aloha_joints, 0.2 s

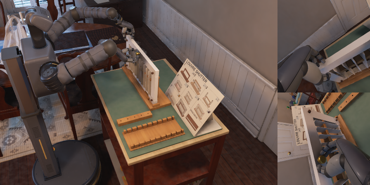R joints 109 0 -116 93 54 -99 -111, 619 -15 290, 100 -1 -3, -3 -74 -67, 30, tips 15 24 124, 23 69 125, 7 70 125, -10 40 66, -21 39 59. L joints 106 38 -91 90 72 -76 55, 638 163 319, 3 0 -100, -100 0 -3, 19, tips 15 -23 124, 15 -70 125, 6 -43 75, -10 -40 66, -21 -39 59. Torso joints 732. Base. Camera 47 -1435 1191, 30 72 -63, 92 -39 -1
[1.849, 0.659, -1.581, 1.572, 1.254, -1.327, 0.957, 0.19, 0.015, -0.023, 0.124, 0.015, -0.070, 0.125, 0.006, -0.043, 0.075, -0.010, -0.040, 0.066, -0.021, -0.039, 0.059, 1.905, -0.006, -2.019, 1.631, 0.935, -1.733, -1.942, 0.31, 0.015, 0.024, 0.124, 0.023, 0.069, 0.125, 0.007, 0.070, 0.125, -0.010, 0.040, 0.066, -0.021, 0.039, 0.059, 0.732, 0.000, 0.000, 0.000]

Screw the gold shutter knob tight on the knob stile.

[1.838, 0.653, -1.588, 1.558, 1.264, -1.327, 0.947, 0.20, 0.015, -0.024, 0.125, 0.015, -0.072, 0.126, 0.006, -0.044, 0.074, -0.010, -0.040, 0.066, -0.021, -0.039, 0.060, 1.902, -0.008, -2.018, 1.621, 0.934, -1.726, -1.947, 0.31, 0.015, 0.024, 0.124, 0.023, 0.069, 0.125, 0.007, 0.069, 0.125, -0.010, 0.041, 0.065, -0.021, 0.039, 0.060, 0.731, 0.000, 0.000, 0.000]
